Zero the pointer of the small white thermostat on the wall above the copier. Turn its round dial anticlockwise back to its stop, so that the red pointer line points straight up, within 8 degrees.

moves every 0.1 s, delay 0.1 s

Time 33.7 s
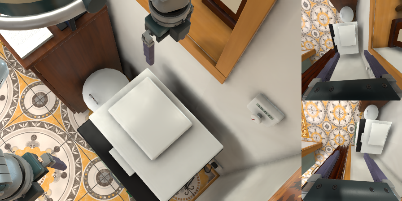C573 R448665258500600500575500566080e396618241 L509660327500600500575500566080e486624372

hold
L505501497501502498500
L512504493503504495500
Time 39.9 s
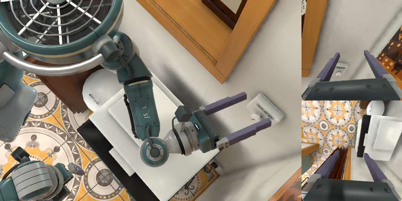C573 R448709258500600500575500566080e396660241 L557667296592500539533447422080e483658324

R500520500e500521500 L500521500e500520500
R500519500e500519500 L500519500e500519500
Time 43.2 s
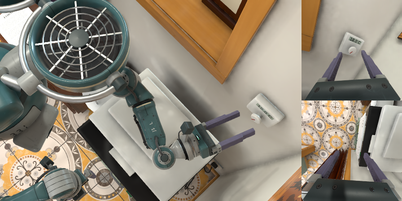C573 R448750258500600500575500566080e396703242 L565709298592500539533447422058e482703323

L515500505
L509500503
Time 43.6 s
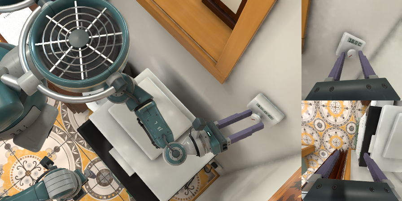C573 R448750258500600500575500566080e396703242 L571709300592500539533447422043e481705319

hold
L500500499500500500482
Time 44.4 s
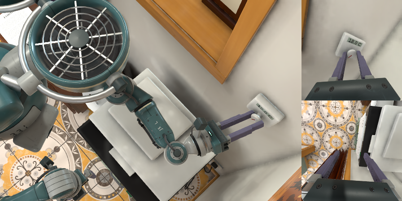C573 R448750258500600500575500566080e396703242 L572709300592500539533447422031e480705319

hold
L500499500498500500493
L500500499491500496504
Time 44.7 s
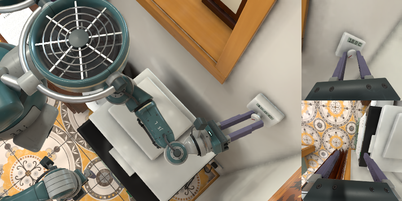C573 R448750258500600500575500566080e396703242 L572709300592500539533447422031e480705319

L500500499481500492500
L500500499470500487500
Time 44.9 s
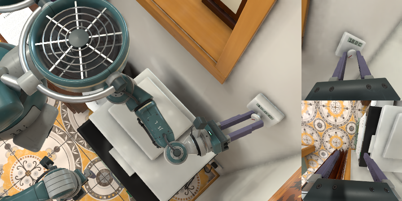C573 R448750258500600500575500566080e396703242 L572709300592499538531443424031e480705319

L500500499460500484500
L500500499455500482500
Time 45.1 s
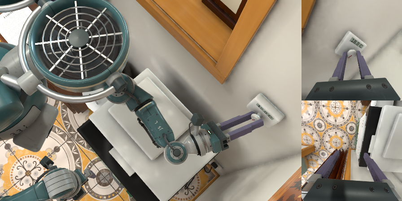C573 R448750258500600500575500566080e396703242 L572709300592499538525427436031e481706319

L500500499454500482500
L499500499454500481500
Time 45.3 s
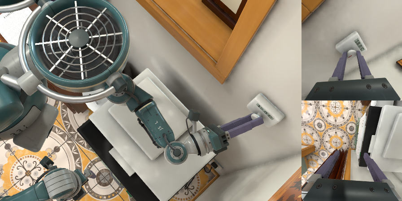C573 R448750258500600500575500566080e396703242 L572709300592499538515409462032e480706319

L499500499455500481500
L499500499455500481490
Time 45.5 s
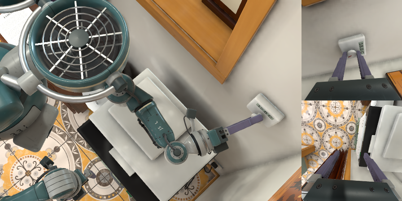C573 R448750258500600500575500566080e396703242 L572709300592499539502400493032e480707319

L500500499455501482500
L500500499458501483500
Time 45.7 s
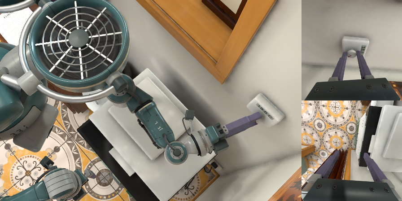C573 R448750258500600500575500566080e396703242 L572708300592499539488404524031e480707319

L500500500464501485500
L500500499471501489500
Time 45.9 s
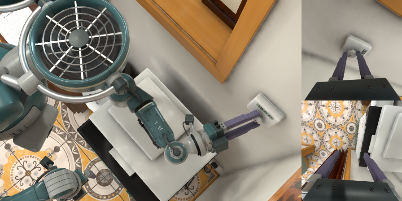C573 R448750258500600500575500566080e396703242 L572708300592499539477418552031e480708319

L500500499477501492500
L500500499483500493504
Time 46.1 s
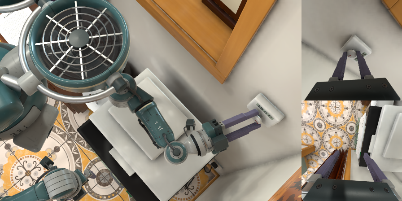C573 R448750258500600500575500566080e396703242 L572708300592499538471433568031e481708320

L500500499489500495500
L500500499494501498500
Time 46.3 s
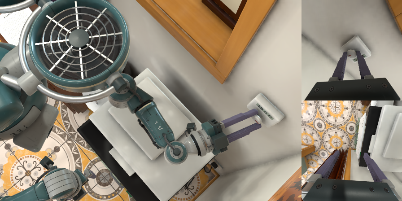C573 R448750258500600500575500566080e396703242 L572708300592500539468444576031e480708319

hold
hold
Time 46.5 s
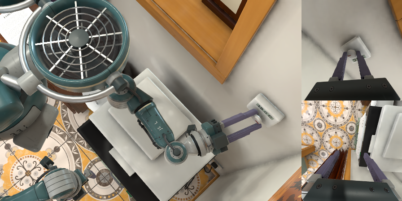C573 R448750258500600500575500566080e396703242 L572708300592500539467448579030e480708319

hold
hold
hold
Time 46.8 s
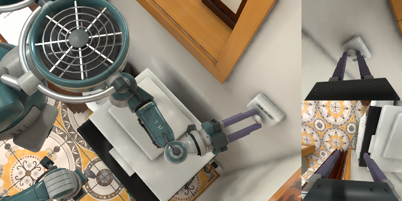C573 R448750258500600500575500566080e396703242 L572708300592500538467449579030e481708320

R500500500 L500500499500500500513
hold
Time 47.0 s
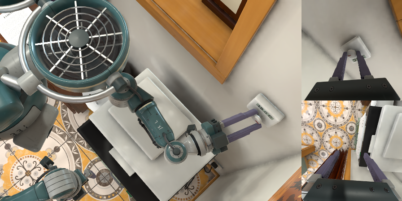C573 R448750258500600500575500566080e396703242 L572708300592500538467449579030e481708320

hold
hold
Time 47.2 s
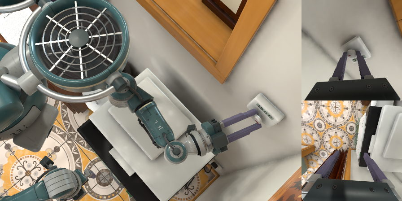C573 R448750258500600500575500566080e396703242 L572708300592500538467449579030e481708319

hold
hold
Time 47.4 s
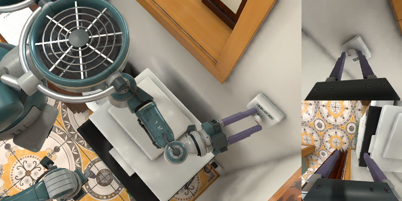C573 R448750258500600500575500566080e396703242 L572708299592500538467449579043e481708319

L500500501507500503500
L500500501518500507500
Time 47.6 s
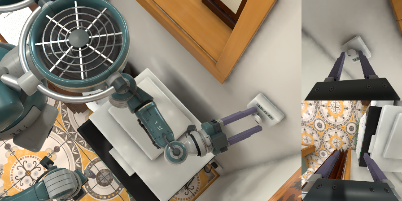C573 R448750258500600500575500566080e396703241 L572708300592500538467448579043e481708319

L500500501530500513500
L500501500540500518500
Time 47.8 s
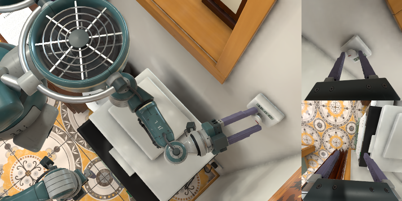C573 R448750258500600500575500566080e396703242 L572708300592500538471434570043e481708320

L500500500546500520500
L500500500548500521500
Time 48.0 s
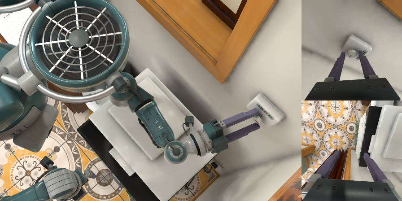C573 R448750258500600500575500566080e396703242 L572709300592500538481413546043e481708320

Re500500501 L500500501548499521500e499494497
L500500500548500521500
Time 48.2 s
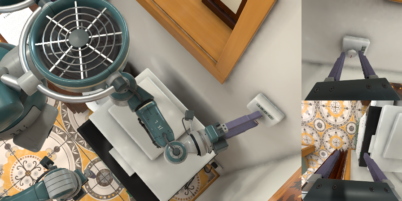C573 R448750258500600500575500566080e396703242 L572709300592500538495401514043e481707320

L500499500549500521500
L500500500549500522500
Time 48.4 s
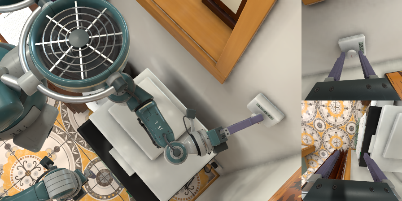C573 R448750258500600500575500566080e396703242 L572709300592500538509403479043e481706319

L500500500544500519500
L500500500537500516500
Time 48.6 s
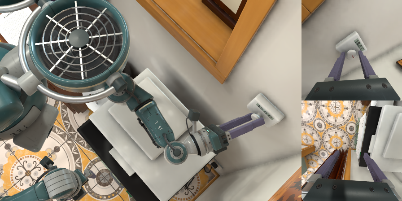C573 R448750258500600500575500566080e396703242 L572708300592500538522417448043e481706319

L500501500525500511500
L500500500512500506500
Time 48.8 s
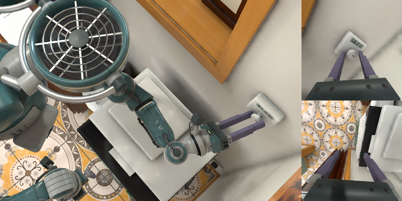C573 R448750258500600500575500566080e396703241 L572708300592500538529435430043e481706320

hold
hold
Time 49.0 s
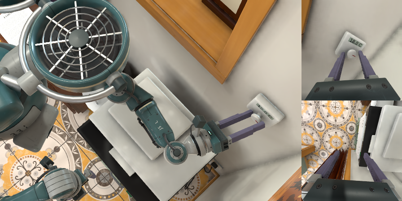C573 R448750258500600500575500566080e396703241 L572709300592500538531440426043e481705320

L500500500500500499482
hold
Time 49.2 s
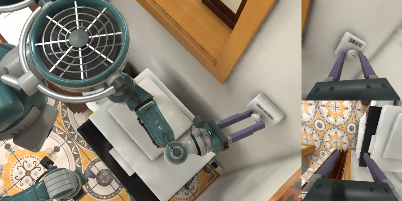C573 R448750258500600500575500566080e396703241 L572708300592500538531440426043e481705320

L500500500500500500500
hold
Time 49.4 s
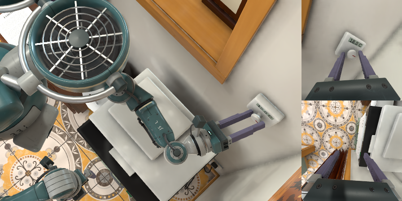C573 R448750258500600500575500566080e396703241 L572708300592500538530440426043e481705320

hold
hold
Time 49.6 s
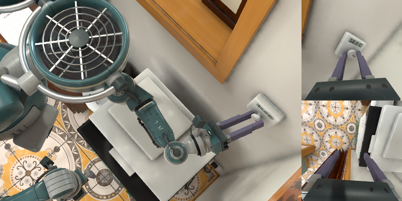C573 R448750258500600500575500566080e396703241 L572709300592500538531440426031e481705320

hold
hold
L501500499494500498493
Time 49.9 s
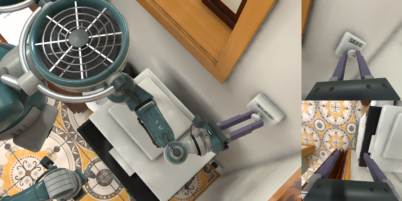C573 R448750258500600500575500566080e396703242 L572709300592500538531440426031e481705320

L501500499485500493500
L500500499473500488500
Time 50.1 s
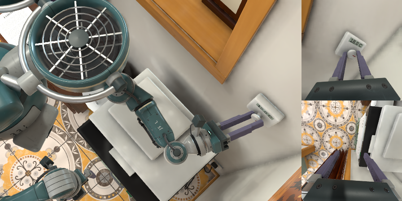C573 R448750258500600500575500566080e396703242 L572709300592500538529436429031e481706319

L500500499461500484500
L500500499453500481500
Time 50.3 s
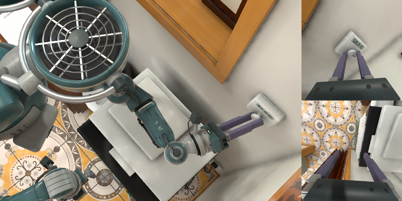C573 R448750258500600500575500566080e396703241 L572709300592499538519415451031e481706319

L500500499449500479500
L499500499448501479500
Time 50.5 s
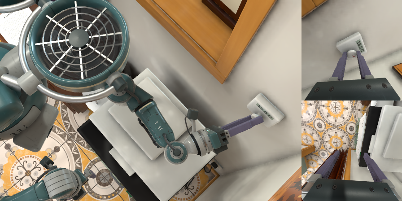C573 R448750258500600500575500566080e396703241 L572709300592499539509404474031e481707319

L499500499450501479500
L500500499452501481500
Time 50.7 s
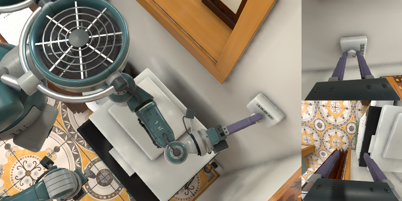C573 R448750258500600500575500566080e396703241 L572708300592498538494401510032e481707319

L500500499457500483500
L500500499463500486500e500497498
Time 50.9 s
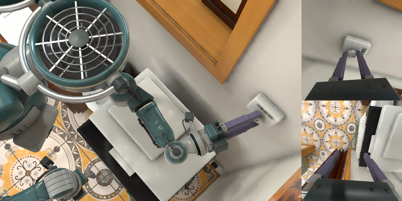C573 R448750258500600500575500566080e396703241 L572709300592499538482410541031e481708320

L500500499471501488500
L500500499479501491500
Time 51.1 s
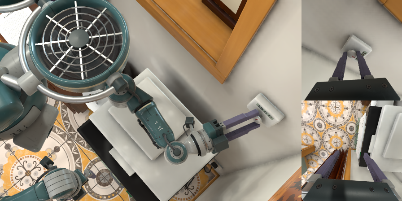C573 R448750258500600500575500566080e396703241 L572709300592500539474425561031e480707319

L500500499484501494500
L500500499490500496500
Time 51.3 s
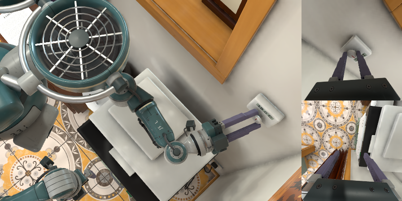C573 R448750258500600500575500566080e396703242 L572708300592500539471435570031e481707320

hold
hold
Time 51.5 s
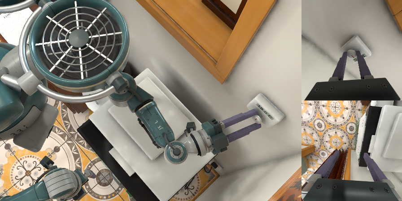C573 R448750258500600500575500566080e396703242 L572708300592500539469440574031e481707319

hold
L500500500499500499513
hold
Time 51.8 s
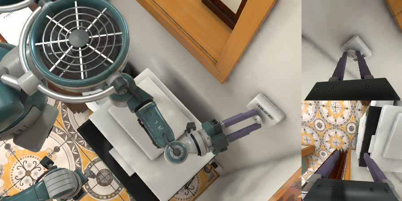C573 R448750258500600500575500566080e396703242 L572708300592500539469440574031e481707319

hold
hold
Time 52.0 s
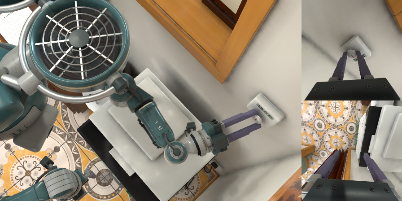C573 R448750258500600500575500566080e396703242 L572708300592500539469440574031e481707319

L500500500
hold
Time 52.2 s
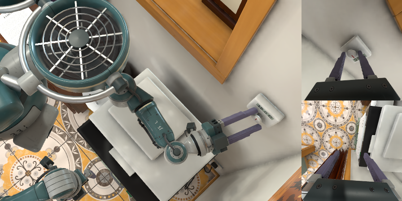C573 R448750258500600500575500566080e396703242 L572708300592500539469441574044e481707319

L497500498500500500536
L490500495
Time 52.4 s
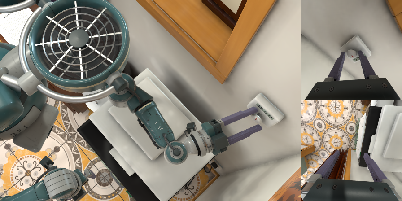C573 R448750258500600500575500566080e396703242 L572708300592500539469441574044e480707319

L481500492
L472500489
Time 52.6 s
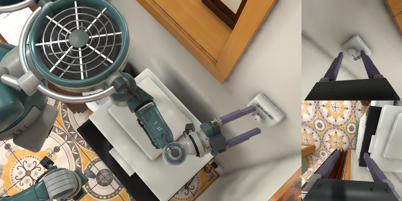C573 R448750258500600500575500566080e396703242 L570708299592500538469441574062e481707320

L467500486
L467500486e501497501
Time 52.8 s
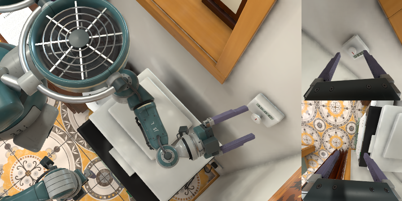C573 R448750258500600500575500566080e396703242 L564708297592500538469441575079e483708322

L471500488e499496498
L478500491
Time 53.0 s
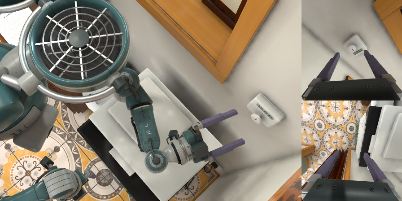C573 R448750258500600500575500566080e396703242 L557708294593500538469441575080e483707323

L486500494
hold
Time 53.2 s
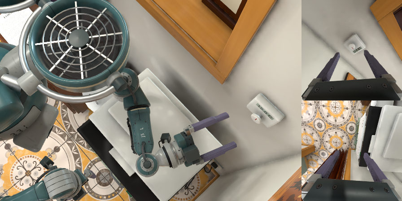C573 R448750258500600500575500566080e396703242 L553708292592500538469441575080e483707322

L498500500
hold
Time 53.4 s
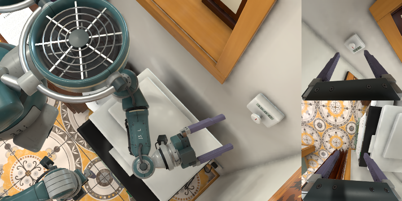C573 R448750258500600500575500566080e396703242 L551708291592500538469441574080e482707322

L500500500
hold
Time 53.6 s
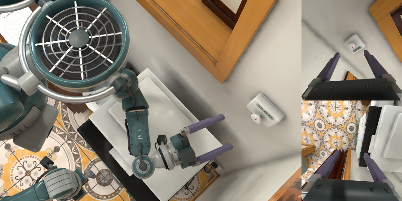C573 R448750258500600500575500566080e396703242 L551708291592500538469441574080e482707322

hold
hold
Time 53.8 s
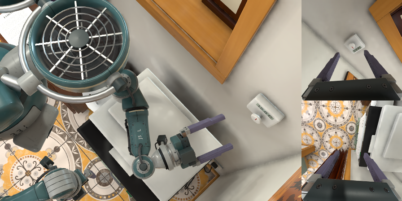C573 R448750258500600500575500566080e396703242 L551708291592500539469441574080e482707322

hold
hold
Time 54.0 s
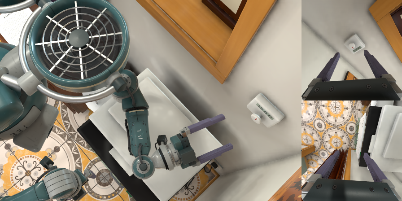C573 R448750258500600500575500566080e396703242 L551708291592500539469441574080e482707322

hold
hold
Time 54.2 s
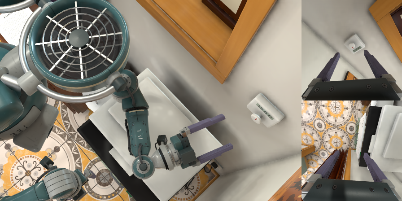C573 R448750258500600500575500566080e396703242 L551708291592500539469441574080e482707322

hold
hold
